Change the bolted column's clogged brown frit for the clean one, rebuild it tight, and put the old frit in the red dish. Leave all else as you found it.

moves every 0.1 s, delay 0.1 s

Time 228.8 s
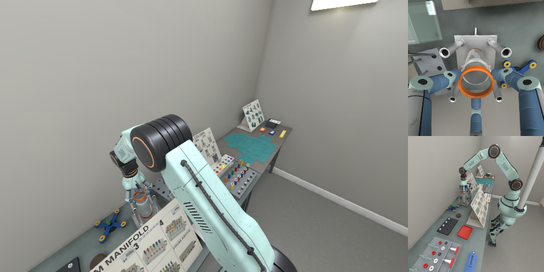C532 R420653356501600500403500476053t500465647i531518647m471517646e478543312

R501510500
R501508500
R500505500
R500504500
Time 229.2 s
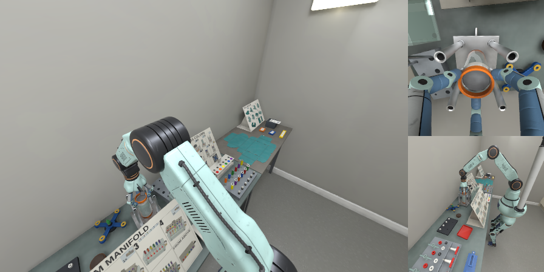C532 R420656356501600500403500476053t500465647i531518647m471517646e477544313

R500504500
hold
hold
hold
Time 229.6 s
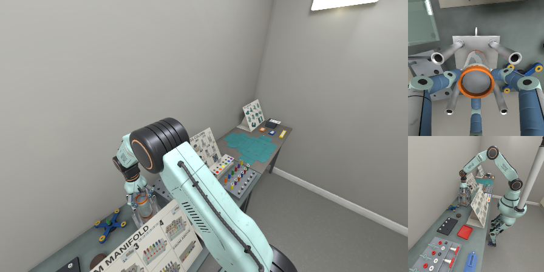C532 R420658356500600500403500476054t500465647i531519647m471517646e477545313

Rt500504499i496497499m504498499
Rt500501500i499500500m501500500
Rt500498500i502501500m498501500
Rt500496500i503502500m496502500
Rt500494500i505502500m494503500
Rt500496500i504501500
Ri502500500
hold
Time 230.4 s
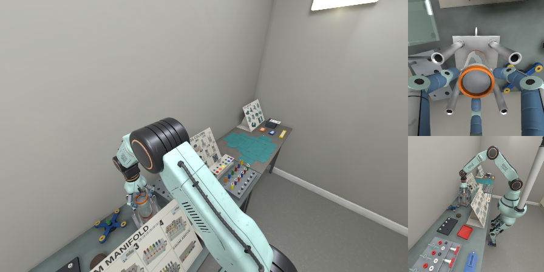C532 R420658356500600500403500476065t500459647i535521647m466520647e477545313

hold
hold
R500494500
R499486499t500506500i495497500m505497500
R496478498t500512500i489494500m510494500
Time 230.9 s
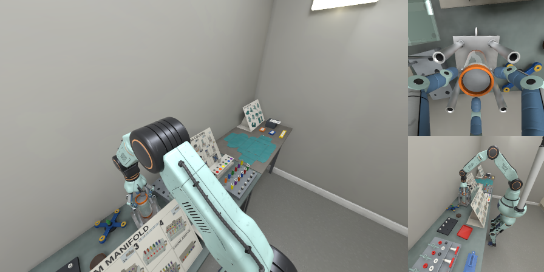C532 R420656356501600500403500476066t500459647i536521647m465521647e477544313

R491475497t500512500m510494500
R476482492t500505500i496498500m504498500
R460491486t500505498i494497498m506497498
R451498483500500500500t500504500i496498500m504498500
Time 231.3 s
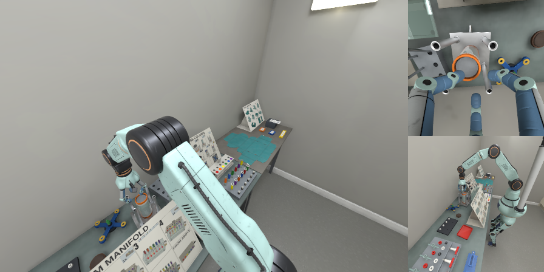C532 R413647353500600500403500476045t500470647i527515647m474515647e477543311

R449502483t500504499i496497499m504498499
R452510483t500505499i494496498m506496498
R456519484t500501500i499499500m501499500
R463531487t500503499i496498499m504497499
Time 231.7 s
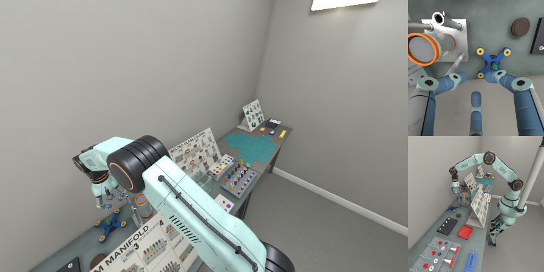C532 R392650345501600500403501476032t500475645i521512645m479512645e465554308

R470540490t500499501i500500501m499500501
R477543493t500498501i502501501m498501501
R483540494
R491532497
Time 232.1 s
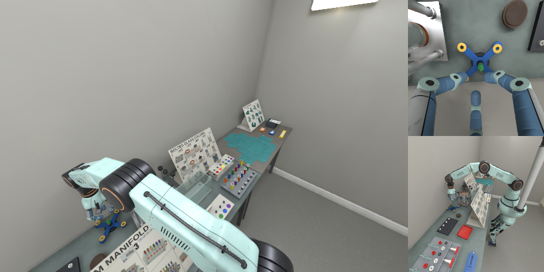C532 R379667341501600500403501476033t500475646i521512646m479512646e454572308

R496524499
R499513500
hold
hold
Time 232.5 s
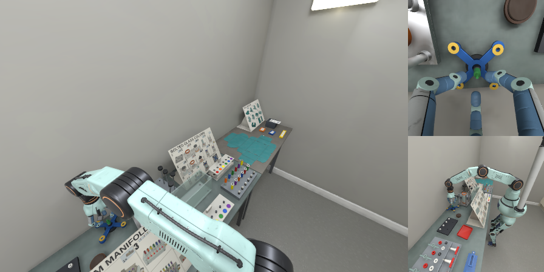C532 R377675341501600500403500476036t500474647i522513646m478513646e451580308

R499506499
R498513499
R498517500
R499517500
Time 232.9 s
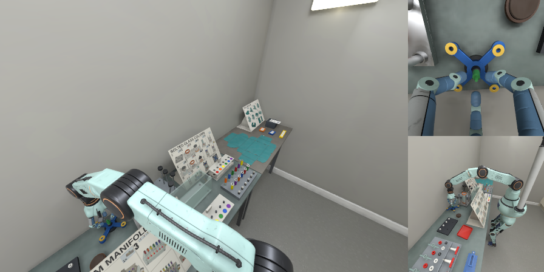C532 R377679340500600500403500476036t500474647i522513646m478513646e450582308

R500516500
R500514500
R500508500
hold
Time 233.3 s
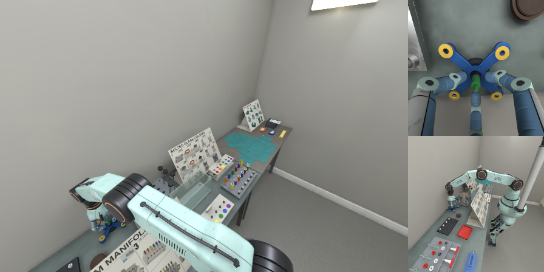C532 R377685340500600500403500476036t500474647i522513646m478513646e449587309

hold
Rt500505500i496498500m503498500
hold
Rt500505500m504498500
Rt500505500i496498500m504498500
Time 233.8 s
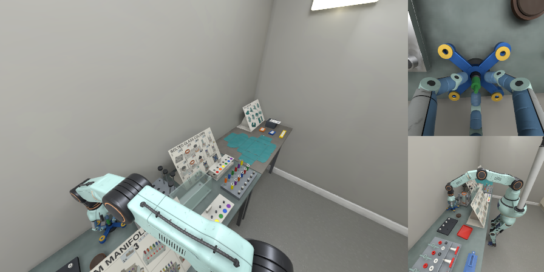C532 R377685340500600500403500476031t500477647i520512646m479512646e449587309

Rt500505500i496498500
Rt500505500i496498500m504498500
Rt500505500i496498500m504498500
Rt500505500i496498500
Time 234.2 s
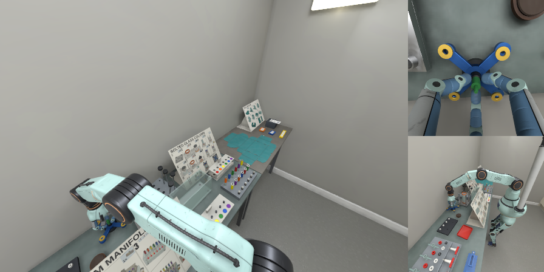C532 R377685340500600500403500476021t500483647i516509646m483510646e449587309

Rt500505500i496497500m504498500
Rt500499500i496497500m504498500
Ri500499500
Ri501500499m504498500
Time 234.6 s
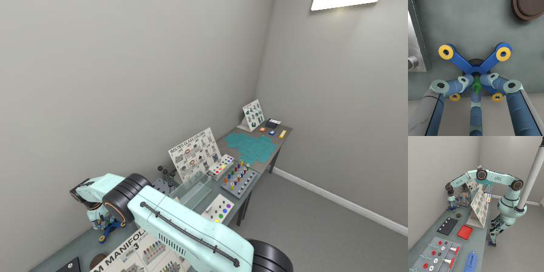C532 R377685340500600500403500476013t500486647i513508647m487508646e449587309

R500501500t500505498i495497497m503498498
Rt500511495i487493493m510494494
Rt500515493i482490490m514492490
Rt500512495i485491492m513492492
Rt500511495m513493492
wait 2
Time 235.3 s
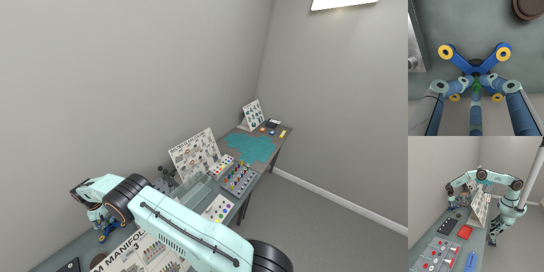C532 R377686340500600500403500476009t500488646i512507646m489506646e449587309

R500495500
R500490500
R500482500t500512494i484491491m514493492
R500476500t500513493i482490489m516492491
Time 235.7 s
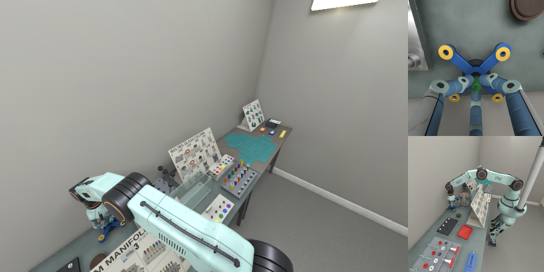C532 R377683340500600500403500476009t500488646i512507646m489506646e450586308

R502467499t500515492i480489487m517491489
R506460499t500516491i479488486m518490488
R511455498
R515454497t500515492
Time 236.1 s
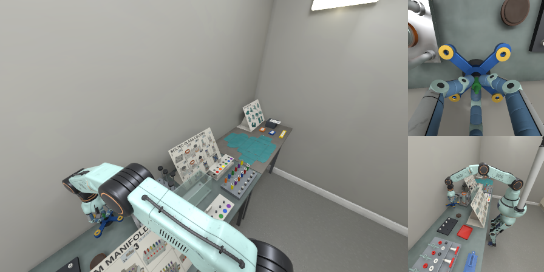C532 R379668340500600500403500476009t500488646i511507646m489506646e452576308

R516452497
R516453498
R518455502
R522459506
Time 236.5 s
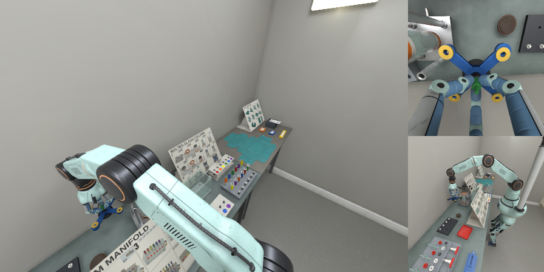C532 R386647339500600500403500476009t500488646i511507646m489506646e460559305

R532471511
R541486515
R546495518
R545498518
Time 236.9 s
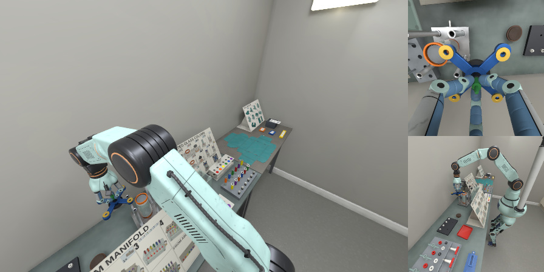C532 R403637345500600500403500476009t500488646i511507646m489506646e474543306

R540499519
R533499520500501500500
R523501517
R514502514
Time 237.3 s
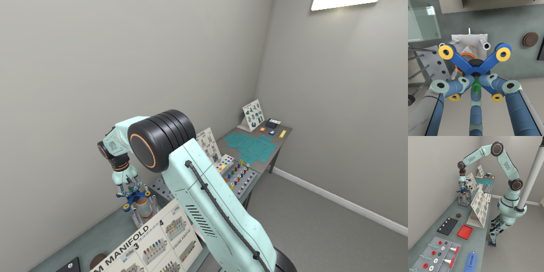C532 R417637353499600500403499477009t500488646i511507646m489506646e481538307

R506502508i479488486m519491489
hold
hold
hold
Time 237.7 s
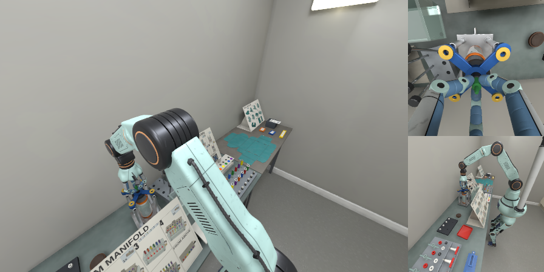C532 R420638356500600500403500477009t500488646i511507646m489506646e482537309

hold
hold
R502505499
R503510499
R503511500
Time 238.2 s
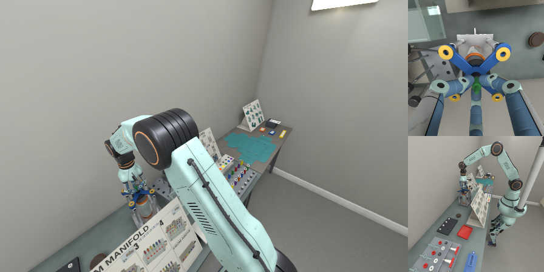C532 R420639355500600500403500477009t500488646i511507646m489506646e482538309

R502509500
R501506500
R500504500
R500504500t499515492i478489485m519491488
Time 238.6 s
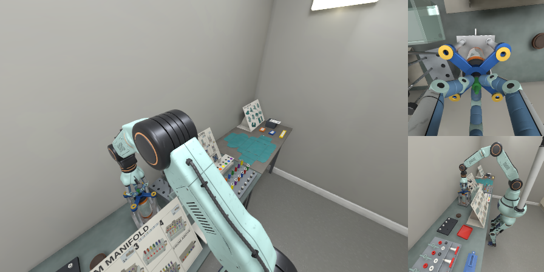C532 R421643355500600500403500477009t500488646i511507646m489506646e481539310

R501504500
hold
R500500499
hold
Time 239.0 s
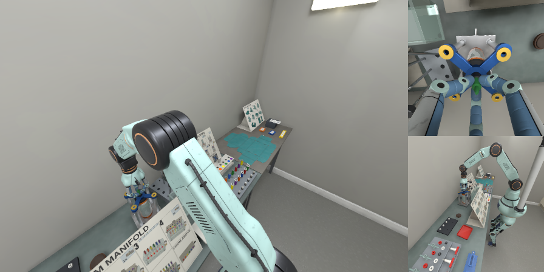C532 R421645356500600500403500477009t500488646i511507646m489506646e481539310

R500500500
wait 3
Rt500508497i488494494m510496495
Rt500499500i499500500m501500500
Rt500498500i502501500m498501500
R500501500t500496500i503502500m497502500
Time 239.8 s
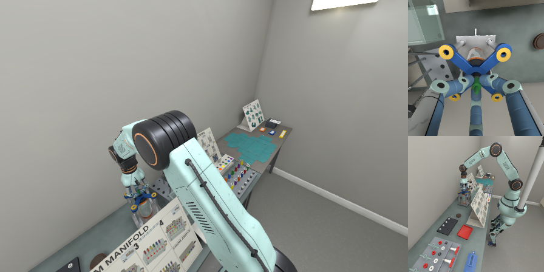C532 R421645355500600500403500477011t500487647i512508647m488507647e481539310

Rt500490499i509505499m491505499
Rt500487500i512506500m488507500
Rt500491500i508504500m491505500
Rm496502500
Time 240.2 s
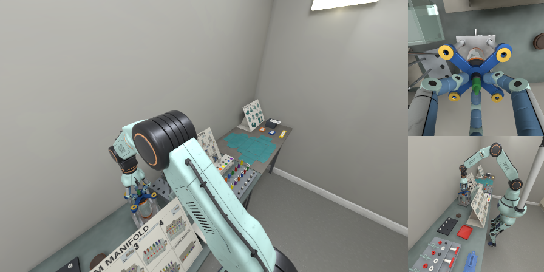C532 R421645355500600500403500477032t500476646i521513646m480512646e481539310

Rm499500500
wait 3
R500493500
R500486500
R501479501
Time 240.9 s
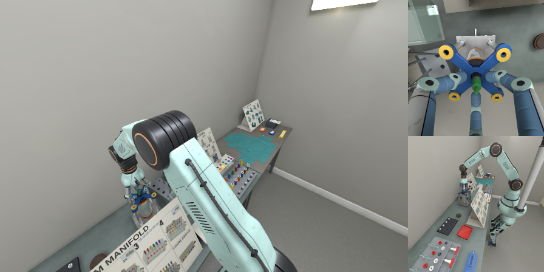C532 R421644355500600500403500477036t500474646i523513646m477513646e481539310

R503475503t500498500i501500500m499501500
R507479508500495500500
R512487512500489499500
R514493515500485499500
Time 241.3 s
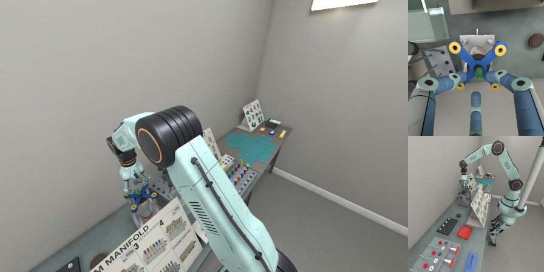C532 R422635357500600500403500474038t500473646i523513647m477513646e484536309

R515498516500483500500
R516500516500483500500
R517500516500483500500
R516500516500483500500
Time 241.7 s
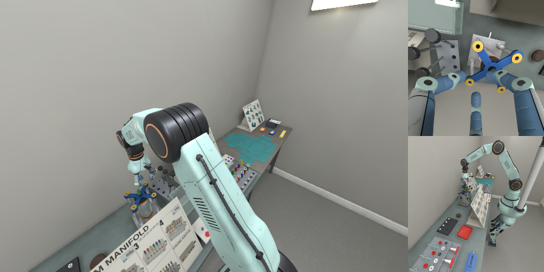C532 R429633364500600500412500452039t500472646i523513647m476514646e488535311

R516500517500483500500
R516500517500483500500
R516501516501483500500
R516501516501483500500
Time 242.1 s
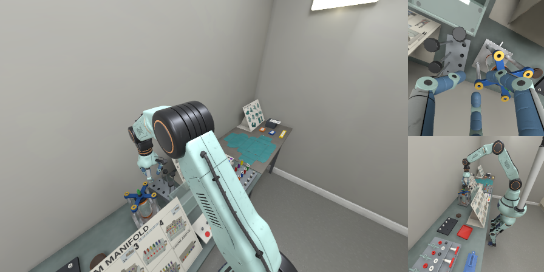C532 R436633371500600499428499430039t500472646i523513647m476514646e491535314

R516501516500483500500
R516502517500483499500
R515502516500483499500
R515502516500483500500
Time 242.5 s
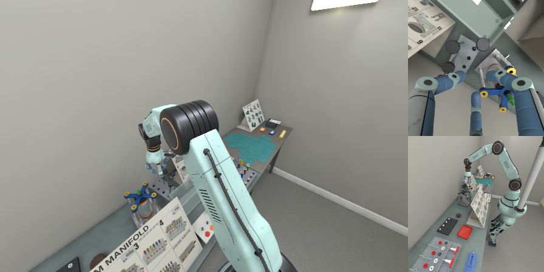C532 R443634378500600500449500414039t500472646i523513647m476514646e493535317

R516502516501483500500
R516503516501483500500
R515504515500483500500
R512508512500483500500
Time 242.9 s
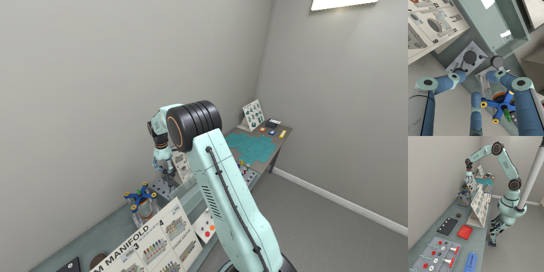C532 R450635385500600500473500404039t500472646i523513647m476514646e495537320

R508512508500484500500
R503508504500490500500
hold
R500500500
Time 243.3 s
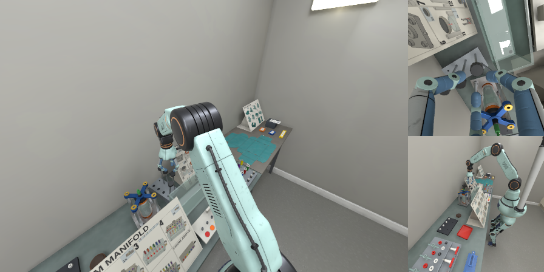C532 R454639389500600500494500400039t500472646i523513647m476514646e496538323

hold
R500501500
R502507500500500502500
R504514500501500503500
R505518500501500503500
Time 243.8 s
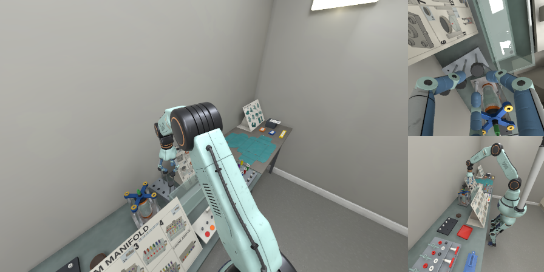C532 R454640389499600500494500400039t500472646i523513647m476514646e496538324

R503519500
R501518500
R500515500
R499509500
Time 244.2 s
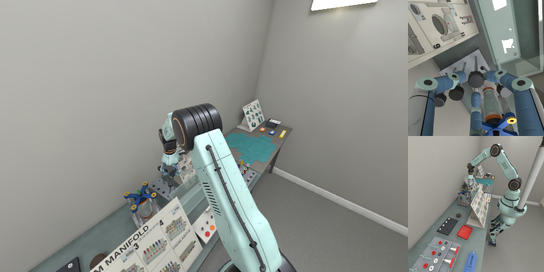C532 R455648389496600501494500400039t500472646i523513647m476514646e496540326

hold
hold
Rt500505500i496498500m503498500
hold
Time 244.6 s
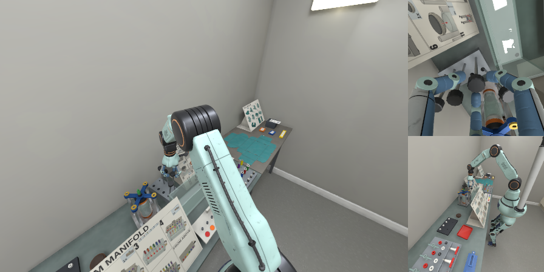C532 R455650389496600501494500400039t500472646i523513647m476514646e496541326

Ri496498500m503498500
Rt500505500i496497500m503498500
Rt500505500i496497500m503498500
Ri496497500m503498500
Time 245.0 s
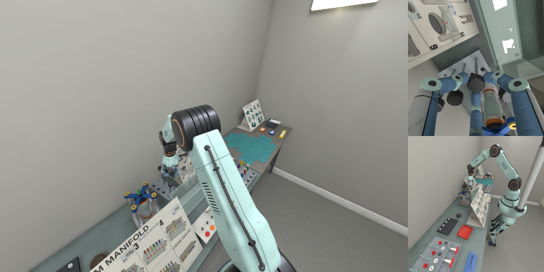C532 R455650389496600501494500400028t500479647i519511647m480512646e496541326

Rt500501500i499500500m500500501
Rt500506497i491495496m508496497
Rt500513494i483490491m516491492
Rt500517491i478487486m522487487
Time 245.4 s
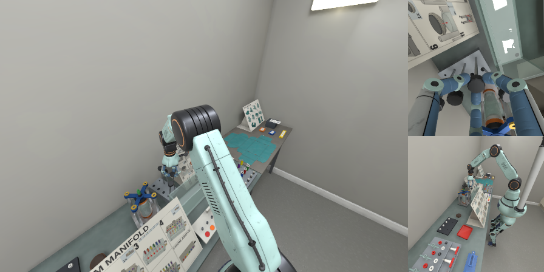C532 R455650389496600501494500400025t500481646i517510647m481511647e496541326

Rm521488488
Ri480488487
hold
hold
R497493500500500498500
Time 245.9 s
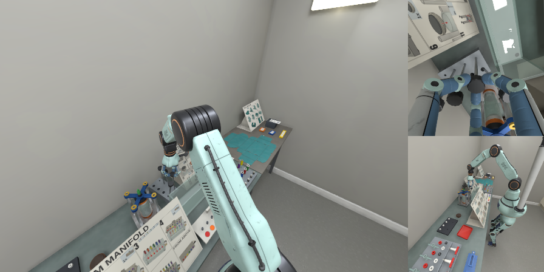C532 R455650389496600501494500400023t500481646i516510646m482510646e496541326

R495487500499500497500
R495483500499500497500
R497481501
R499480500
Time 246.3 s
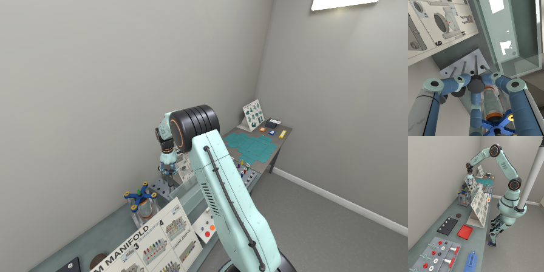C532 R454644389500600500494500400023t500482646i516510646m482510646e495541325

R500480500
R499474500
R497468498
R492460495500498500500
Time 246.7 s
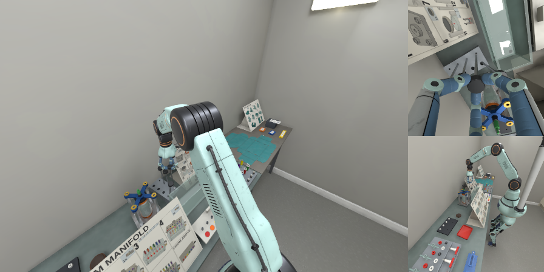C532 R453632389500600500494500400023t500482646i516510646m482510646e497537322

R487455492500496500500
R482454488500494500500
R477455484500492500500t500515493i481487488m521489488
R474456483500491500500
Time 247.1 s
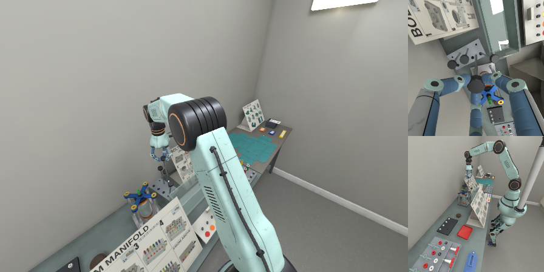C532 R447614385500600500502500400023t500481646i516510646m482510646e497533317

R474457483499491500500
R472458482499492500500
R470463480500492500500
R464472476500491500500
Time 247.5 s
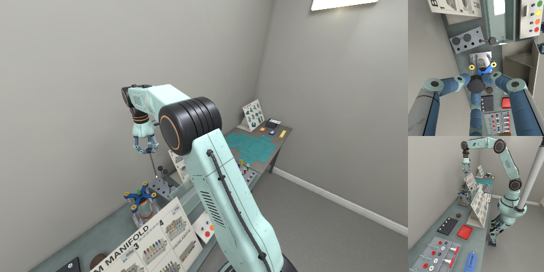C532 R435596377500600500515500401023t500481646i516509646m482510646e494532313

R459483473500491500500
R456493471499491500500
R456498470499492500500
R459501472500492500500
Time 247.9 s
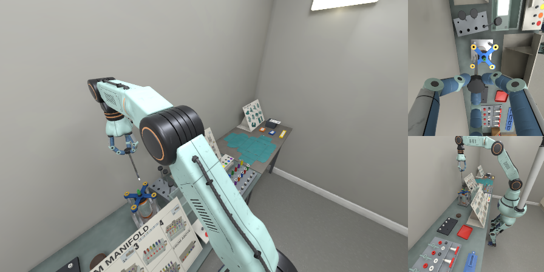C532 R417589365500600500528500404023t500481646i516509646m482510646e485536311

R464504476500491500500
R477510484500491501500
R489516493499492501500
R498510498499495500500
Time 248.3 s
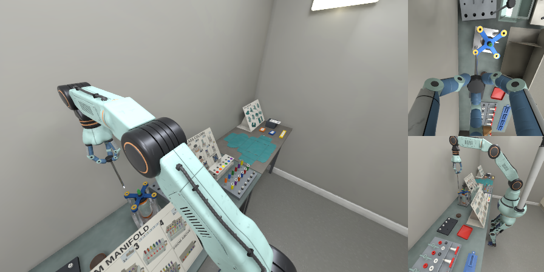C532 R404592356500600500540500408023t500481646i516509646m482510646e476543309

R500504500
hold
R500500500
R500500500500500501500
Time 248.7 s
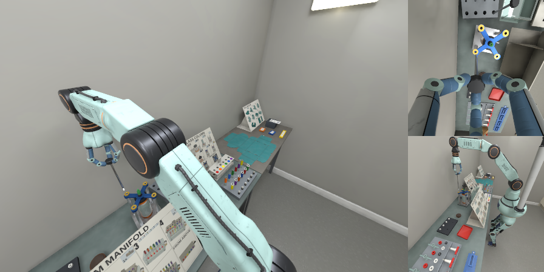C532 R403594356501600500543499410023t500481646i516509646m482510646e475543309

R501506501
R501512502
R501513502501500501500
R501512502
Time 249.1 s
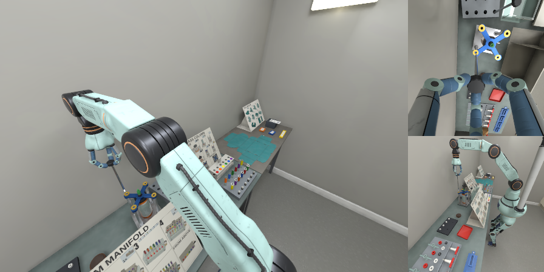C532 R404598356500600500543500410023t500481646i516509646m482510646e476542309

R501510501
R500509501
R500508501
R500507500
